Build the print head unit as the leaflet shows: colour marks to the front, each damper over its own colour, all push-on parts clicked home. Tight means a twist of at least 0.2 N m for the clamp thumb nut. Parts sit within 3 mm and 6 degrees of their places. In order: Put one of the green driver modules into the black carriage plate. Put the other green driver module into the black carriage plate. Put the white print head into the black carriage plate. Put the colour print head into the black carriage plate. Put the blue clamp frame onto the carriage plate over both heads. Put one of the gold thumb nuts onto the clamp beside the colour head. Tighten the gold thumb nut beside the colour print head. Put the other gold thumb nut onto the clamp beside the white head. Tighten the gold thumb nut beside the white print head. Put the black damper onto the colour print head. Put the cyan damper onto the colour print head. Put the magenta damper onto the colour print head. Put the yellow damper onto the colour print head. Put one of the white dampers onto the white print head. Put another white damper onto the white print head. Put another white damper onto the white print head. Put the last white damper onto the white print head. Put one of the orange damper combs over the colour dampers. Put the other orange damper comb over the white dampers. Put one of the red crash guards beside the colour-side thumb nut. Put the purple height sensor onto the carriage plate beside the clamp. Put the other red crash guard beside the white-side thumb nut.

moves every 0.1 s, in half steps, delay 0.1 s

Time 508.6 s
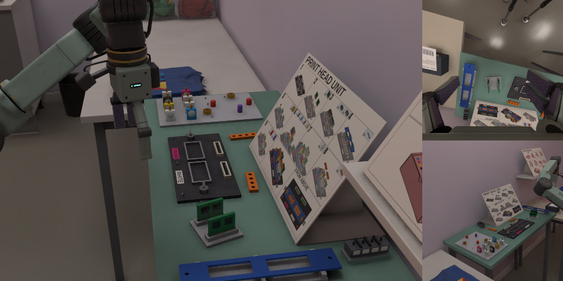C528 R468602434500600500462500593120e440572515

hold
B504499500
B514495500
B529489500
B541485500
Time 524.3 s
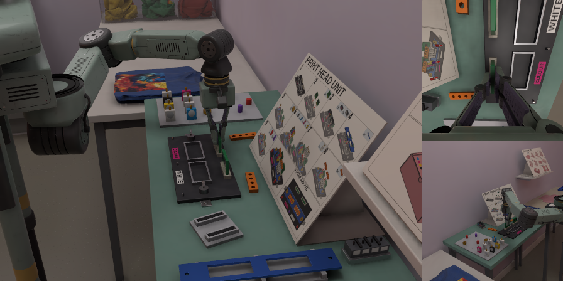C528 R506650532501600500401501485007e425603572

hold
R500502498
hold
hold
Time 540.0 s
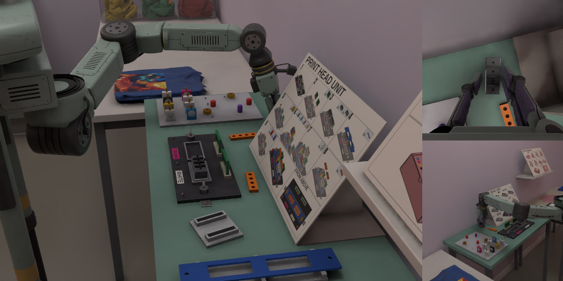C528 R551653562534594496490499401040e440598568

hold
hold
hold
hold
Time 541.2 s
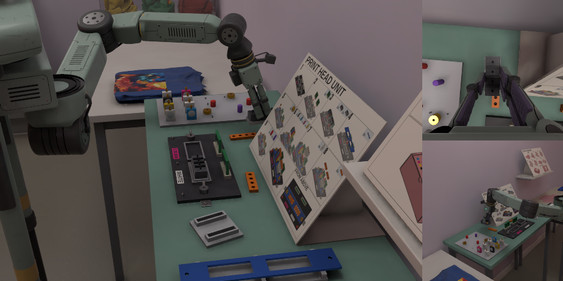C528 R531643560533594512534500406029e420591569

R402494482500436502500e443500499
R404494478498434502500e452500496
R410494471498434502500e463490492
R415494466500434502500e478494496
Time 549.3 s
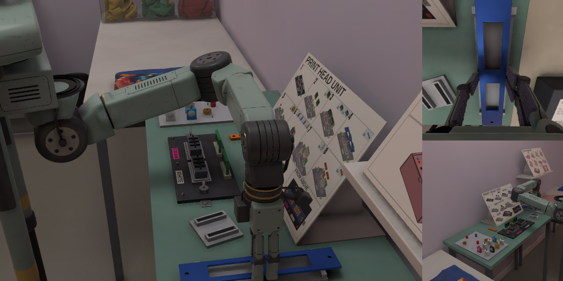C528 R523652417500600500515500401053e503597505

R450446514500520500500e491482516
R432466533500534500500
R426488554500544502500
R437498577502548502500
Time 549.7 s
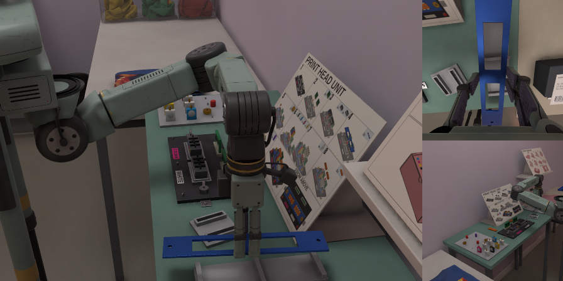C528 R511643422501600500495500400053e500595513

R456500593502546502500
R468500604502546502500
R474500607502544502500e443508599
R480500606502542500500e431498598
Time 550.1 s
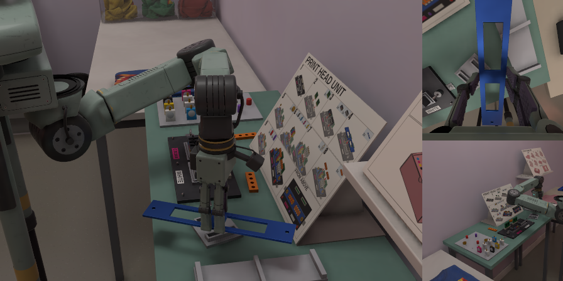C528 R502643441501600499462500407053e491598533

R483500605502542500500e421494594
R484500607500544502500e414504591
R484500609502542502500e405500587
R484498609502542500500e394492578
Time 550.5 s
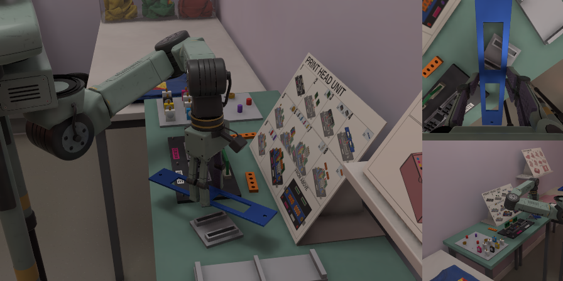C528 R499643464501600499436500424053e473599552

R484498609502542500500e392498570
R486500607500542500500e389506561
R486500607500542500500e388506550
R485500605502542500500e388500540
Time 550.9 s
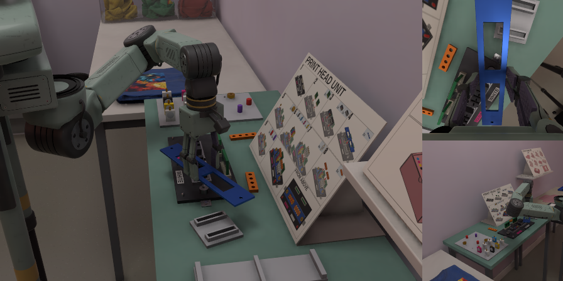C528 R496643487501600499415500447053e449599566

R485498605502542500500e386494530
R485500605502540500500e390494520
R486504599502538500500e400490510
R490518567502526500500e434496505
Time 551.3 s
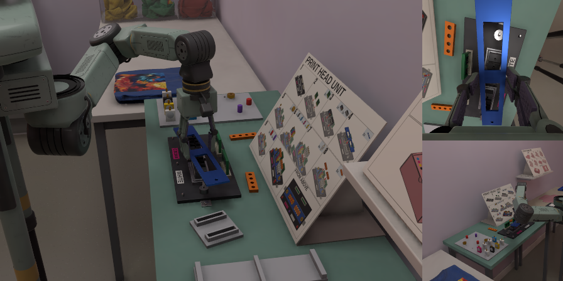C528 R492643509501600499403500475053e425599571

R497528534500514500500
R500524512
hold
hold
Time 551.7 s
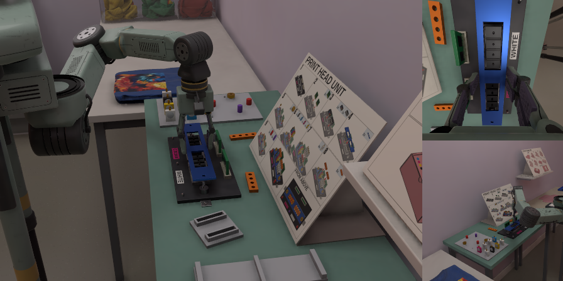C528 R491648516500600499401500485053e421601572

hold
hold
R500500500
R500502500
R500506500
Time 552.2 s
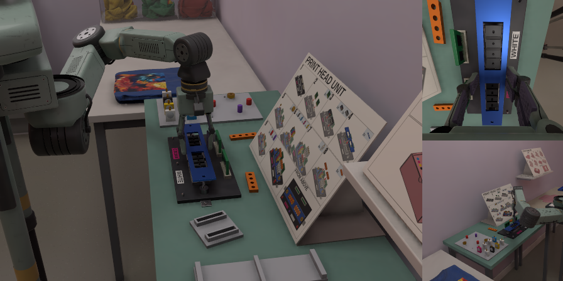C528 R491648516500600499401500485053e421601572

R500508500
R500508500
R500508500
R500508500
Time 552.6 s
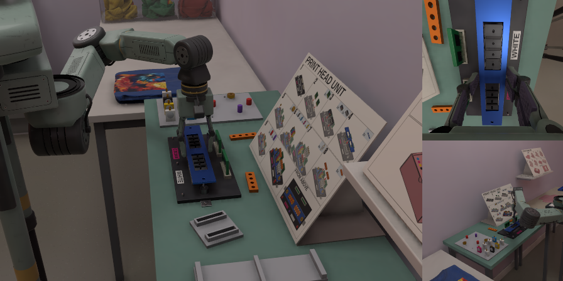C528 R491650516500600499401500485053e421602572

R500510500
R500510500
R500508500
R500508500
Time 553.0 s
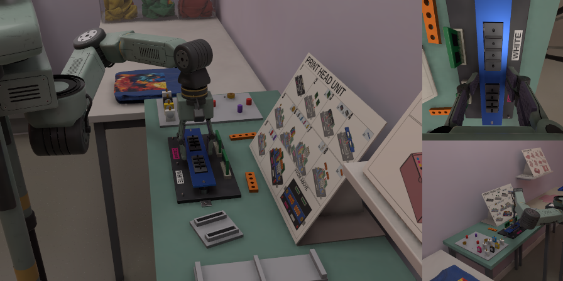C528 R491652516500600499401500485053e421603572

R500508500
R502506500
hold
R498502500
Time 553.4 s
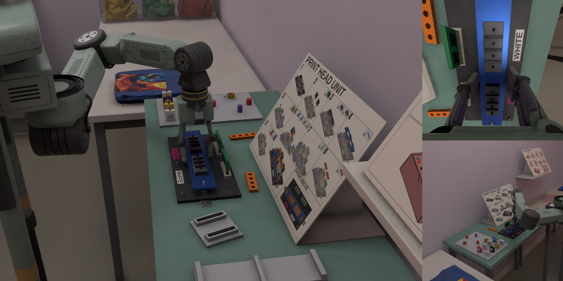C528 R491653516500600499401500485053e421604572

hold
R496502499502500500500
R500502502
hold
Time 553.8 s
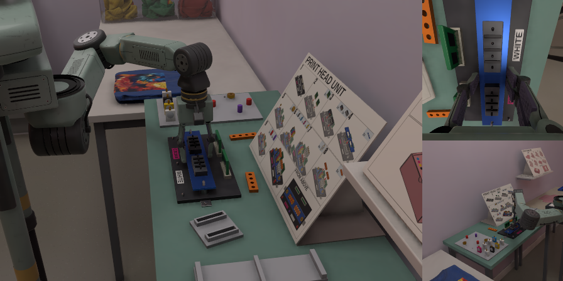C528 R491654516500600500401500485053e421604572

R502502500
R500504498
R500506498
R500506500
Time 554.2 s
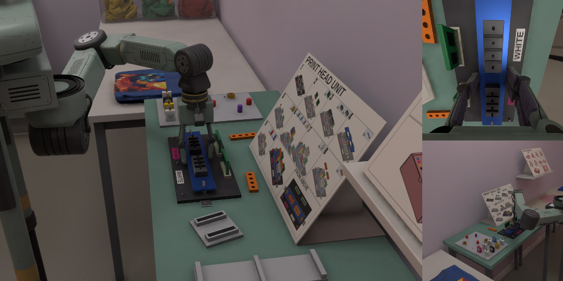C528 R491654516500600500401500485053e421604572

R500510500
R500500500
hold
hold
hold
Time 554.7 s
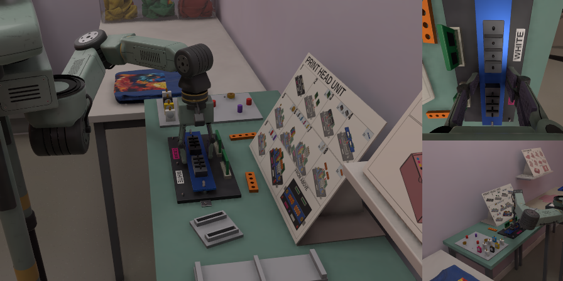C528 R491654516500600500401500485053e421604572

hold
hold
R500500500500500500510
R500500500500500500507
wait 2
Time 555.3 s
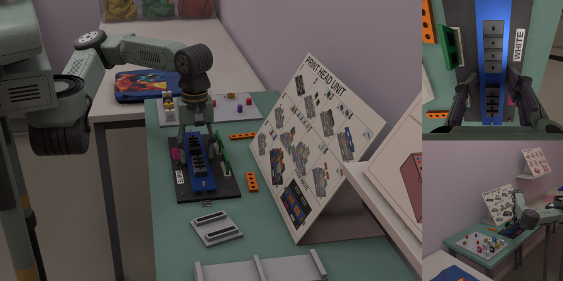C528 R491654516500600500401500485060e421604572

hold
hold
R500476500
R500452502500500500476
R498440508
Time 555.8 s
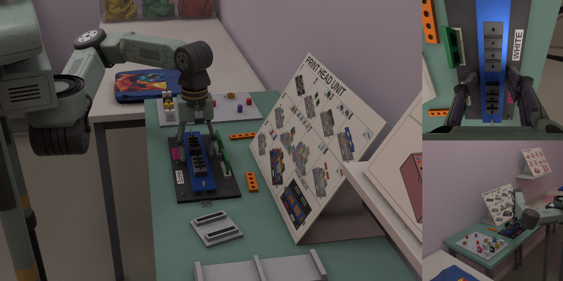C528 R491649516500600500401500485059e421602572

R498446522
R502466558e459468492
R506488591e446480493
R509498606e453504499
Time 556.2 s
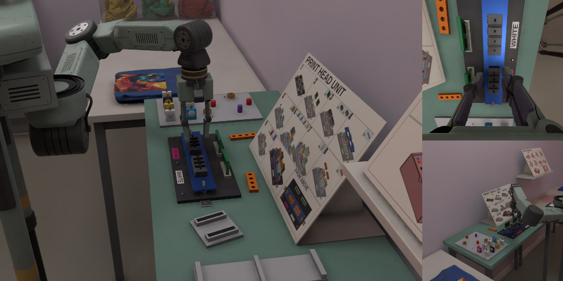C528 R492641527500600500401500485036e414597571

R510500610e465516501
R508500608e469490494
R508500610e473484492
R508500608e484496497
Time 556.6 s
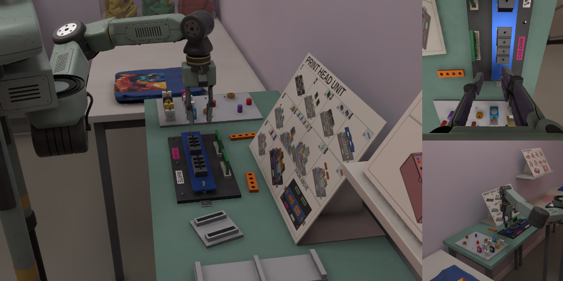C528 R494641550500600499401500485036e407597570

R510500610
R512500611502502500500
R510500608
R511500606
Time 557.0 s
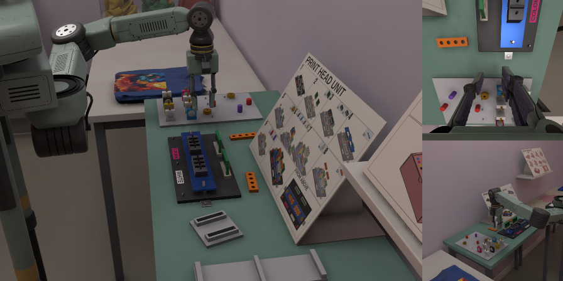C528 R496641574500600499401500486036e408599571

R509502604
R509516584
R508532561
R505542534
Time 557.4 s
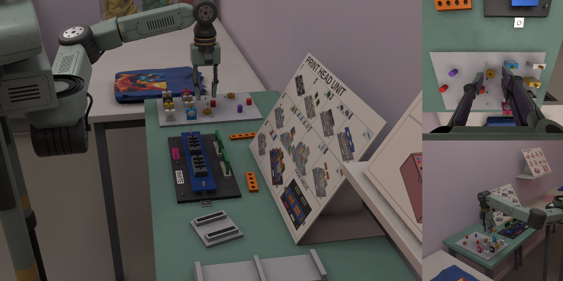C528 R497644592500600499401499486036e411601572

R504540511
R502526500
hold
hold
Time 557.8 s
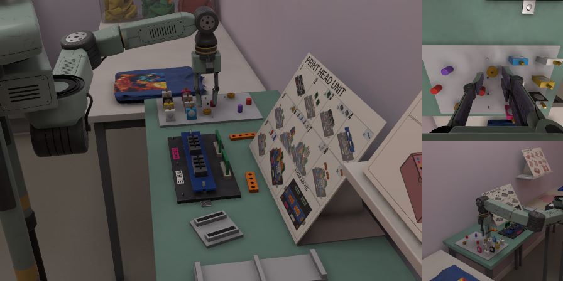C528 R498650593500600499401500486036e411604572

hold
R500514498
R502528498
R502532500
R500526500500500500480
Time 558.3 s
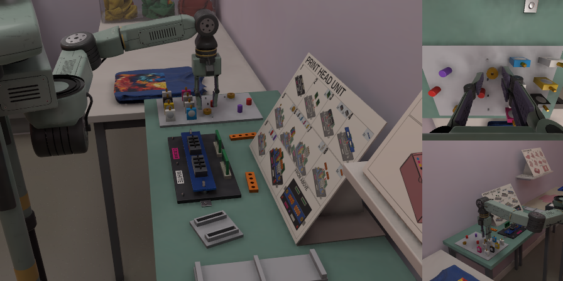C528 R498653593500600500401500486036e411606573

R500518500
R500508500
hold
hold
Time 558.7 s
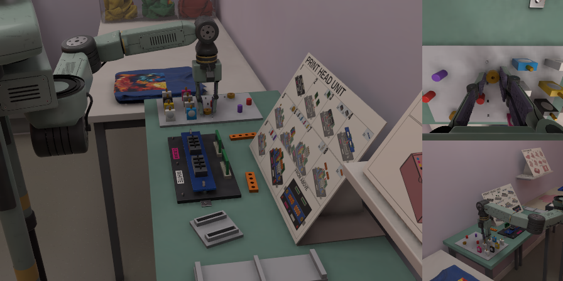C528 R498657593500600500401500486025e411607573

hold
hold
R502478492500498500500
R506456481500492500490
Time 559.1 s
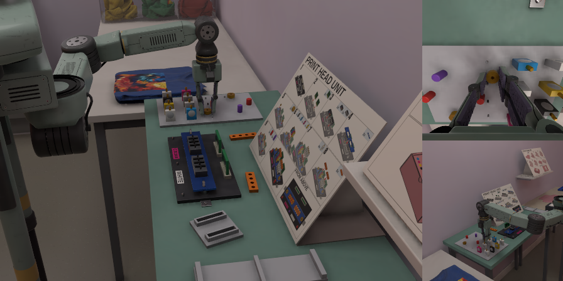C528 R498656593500600500401500485024e411607573

R512456449502478500500
R517472418500464500500
R510478400500456500500
R495478397498454500500
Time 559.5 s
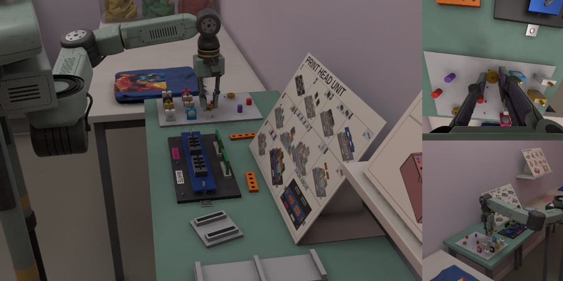C528 R501648580500600501406500467024e411601571

R473480401498454500500
R456482405498454500500
R444482413498456500500
R443486421498460500500
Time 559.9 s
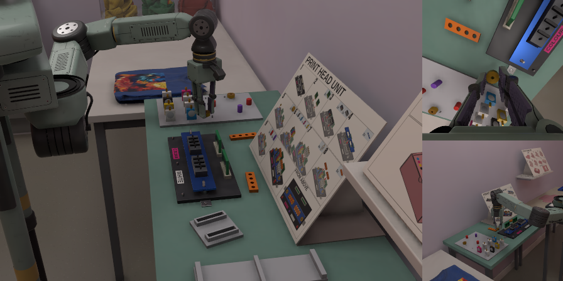C528 R494644560500600501422501438024e403595569

R456506446498472502500
R475524470496484501500
R492522490
R498510498
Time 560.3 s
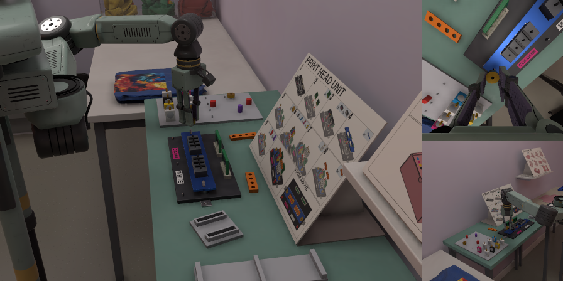C528 R486646550500600500434500425024e398594568

R500502500
hold
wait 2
R498500500
R498504500
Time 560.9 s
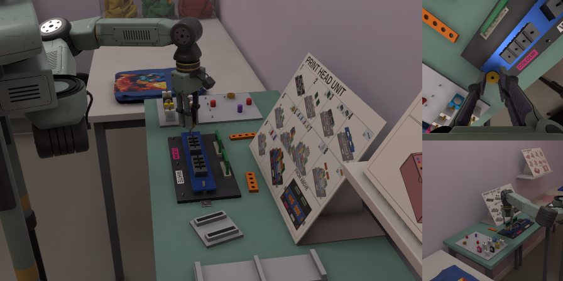C528 R486647549500600500434500425024e398594568

R500508500
R500510502
R500510500
R500510500
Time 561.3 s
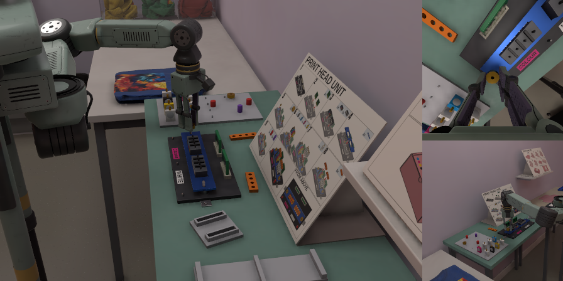C528 R486649550500600500434500425024e398595568

R500512500
R500512500
R500510500
R498510500
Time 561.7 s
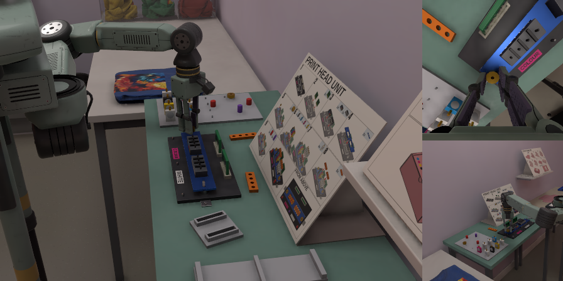C528 R486651550500600500434500425024e398596568

R500500500
hold
hold
hold
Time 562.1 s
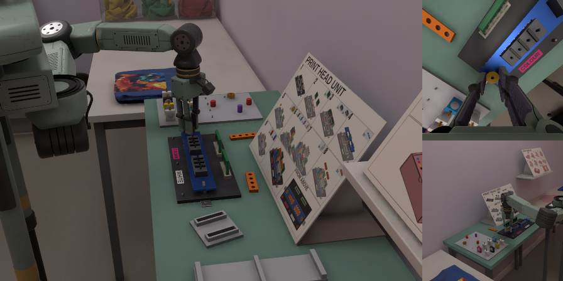C528 R486651550500600500434500425024e398596568

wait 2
R498500500500544500500
R498500500500588500500
R498500500500610500500
R498500500500610500500
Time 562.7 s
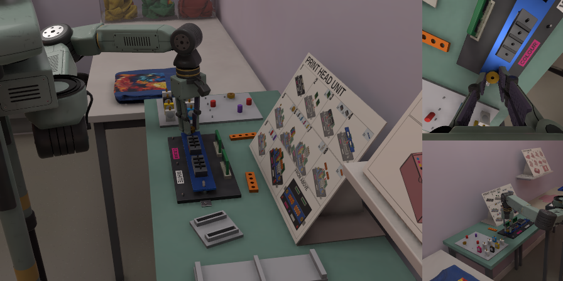C528 R486651550501600500410500457024e399602570

R498500500502610500500e503524507
R498500500502612500500e500498500
R498500500500610500500
R498500500500610500500e496498499
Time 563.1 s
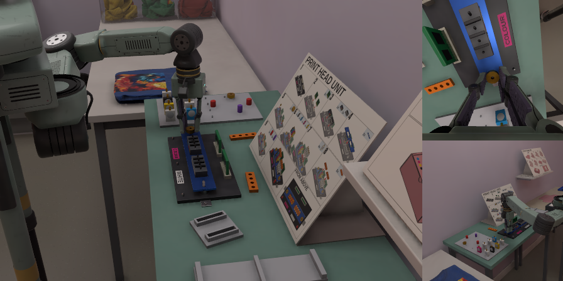C528 R486651550500600500407500536024e399605571

R498500500500612500500e496492497
R498500500500610500500
R498500500500612500500
R498500500500594500510
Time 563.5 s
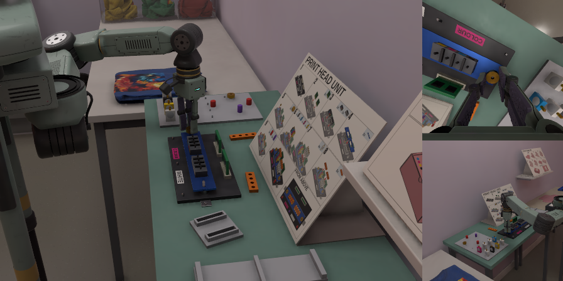C528 R486651550500600500461501592024e400607571

R498500500500520500508
R498500500500438500500
R498500500500396500500
R500500500500388500500e490458490
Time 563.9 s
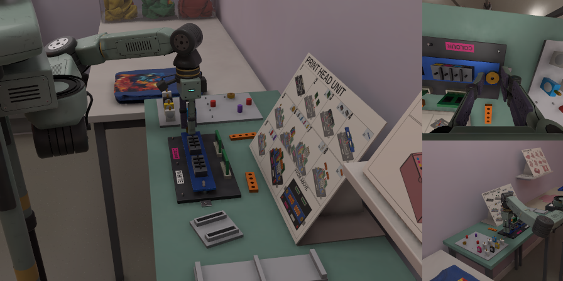C528 R486651550500600500458500591032e399605571

R500500500500388500500
R500500500500386500500
R500498500500386500500
R500498500498386500500
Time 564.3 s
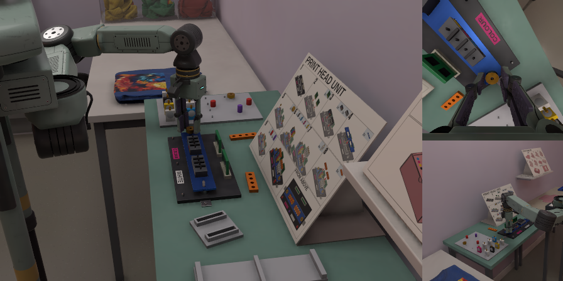C528 R486651550500600500405500531032e398596568

R500500500498388500500
R500500500500388500500e496474491
R500500500500388500500e497486495
R500500500500388500500e500500500
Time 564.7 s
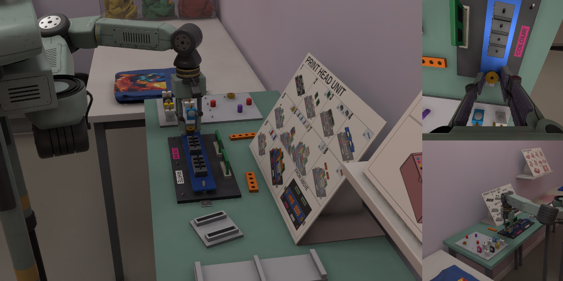C528 R486651549500600500413500451032e397591566

R500500502500388500500e498502500
R500500500500388500500e500508502
R500500500500386500500e500504502
R500500500500390500500e498492498
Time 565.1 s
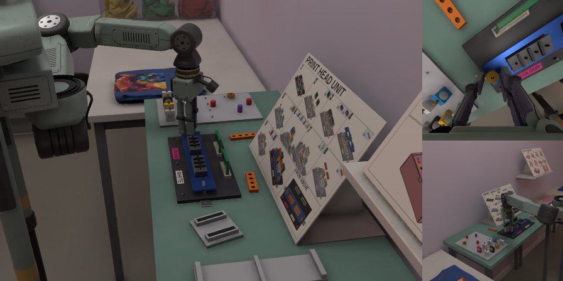C528 R486651549500600500476500403032e397591566

R500500500500386500500e500498500
R500500500500386500500e500500500
R500500500500388500500e500506502
R500500500500388500500e500500500
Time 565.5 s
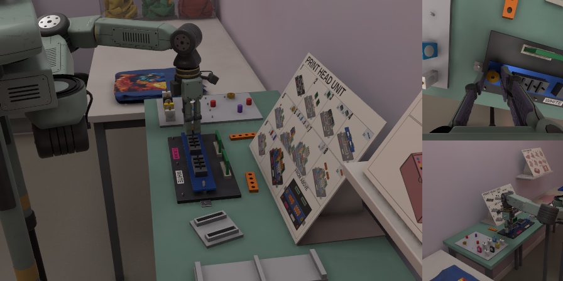C528 R486651550500600500557500418032e397591566

R500500500500390500500e500504502
R500500500500388500500
R500500500500386500500e500502500
R500500500500386500500e500500500
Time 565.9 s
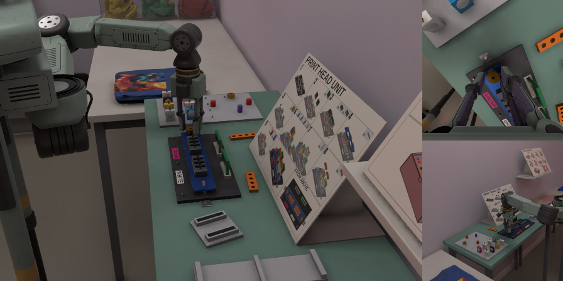C528 R486651550500600500599500485032e397590566

R500500500498388500500e502508502
R500500500500396500500e500500500
R500500500500432500500
R500500500500474500500
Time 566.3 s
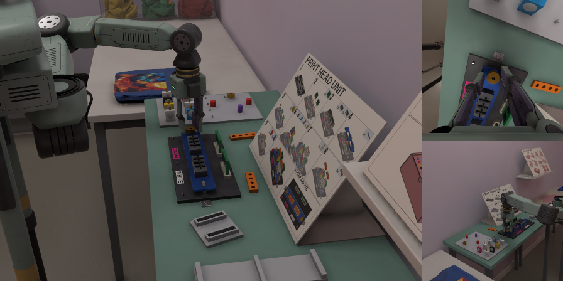C528 R486651550500600500582499558032e397591566

hold
hold
R500500500500546500486
R500500500500592500500
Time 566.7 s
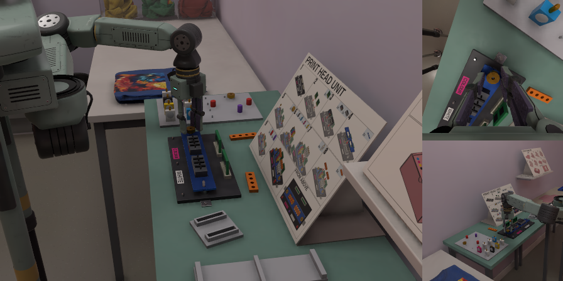C528 R486651550500600500580500559032e397591566

R502500500500612500500
R500500500500612500500
R498500498500614500500e509546514
R498500498500612500500
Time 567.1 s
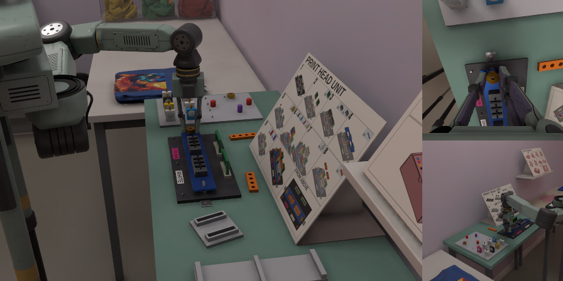C528 R486651550501600500599499483024e398600569

R498500498500614500500
R498500498500610500490e500508502
R498500498500614500500e500500500
R498500498500614500500e502502500
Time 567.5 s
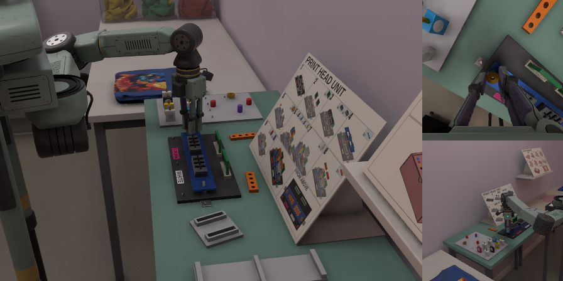C528 R486651550501600500555500416024e399604570

R496500499500612500500e498496498
R496500499500612500500
R496500499502612500500e498500500
R496502499502614502500e502490498
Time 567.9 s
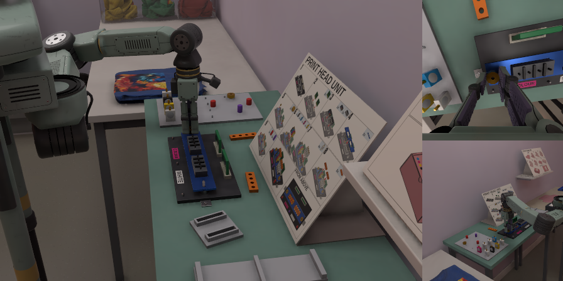C528 R487651550501600499476500403024e399605571

R496500499502614500500
R496500499502614500500e496498499
R496500499502610500500e498492498
R496500501502610500500e500502500
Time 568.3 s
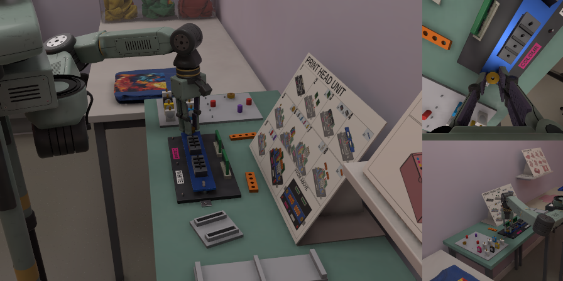C528 R487651549501600499412501452024e399605570

R498500502502612500500e496496499
R498500502502612500500
R498500502502610500500e496488497
R498500502502612500500e498492498
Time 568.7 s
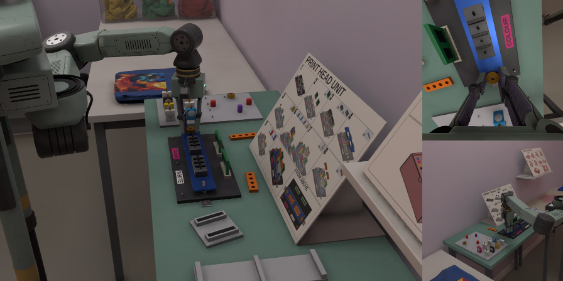C528 R486651549501600500405501531024e399605571

R498500502502614500500e500500500
R498500502500612500500e498494498
R500500502500612500500
R500500502502594500510
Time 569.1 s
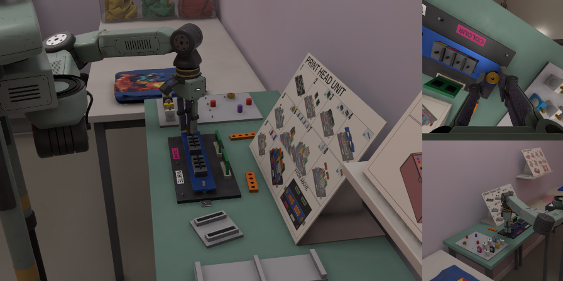C528 R486651549500600499460501591024e399605571

R500500502500520500508
R500500500500438500500e493474494
R500500500500396500500
R500500500500388500500
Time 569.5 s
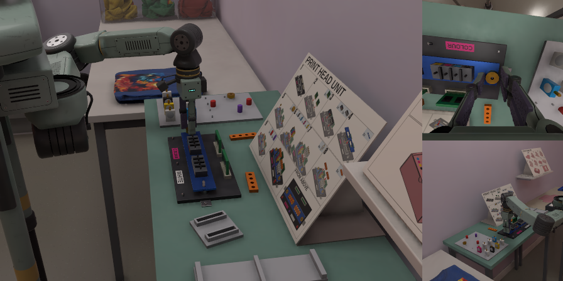C528 R486651550500600500457500590032e399602570

R500502500500386500500
R500500500500388500500
R498500500500386500500e493454484
R500498500498388500500
